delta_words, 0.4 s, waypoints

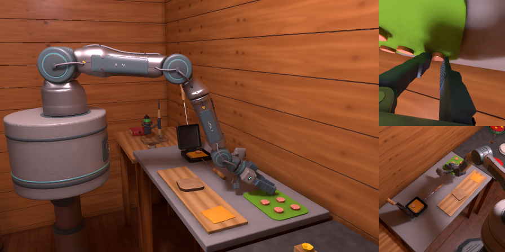R 328 542 1132, 83 56 6, -4 -5 100, 24. Base. Camera 568, 0 24 97, 100 0 0

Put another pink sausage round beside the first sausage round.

R up 20 tipaway 0 close 1
